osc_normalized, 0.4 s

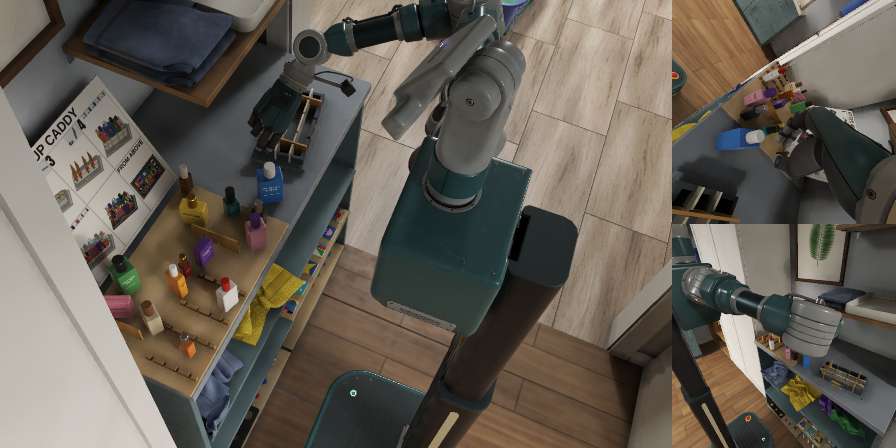R 454 -281 167, 35 9 -93, -5 100 7, 16, tips 15 31 125, 24 62 126, 7 62 126, -10 42 64, -22 40 57. Base. Camera 42 571 1321, 15 -52 -84, -93 -36 6

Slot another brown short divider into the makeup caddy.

[-0.154, 0.540, 0.078, -0.028, 0.155, -0.012, 0.67, 0.000, 0.000, 0.000, 0.000, 0.001, -0.006, 0.000, 0.000, 0.000, 0.000, -0.008, 0.007, 0.005, -0.007, 0.013, 0.000, 0.000, 0.000]
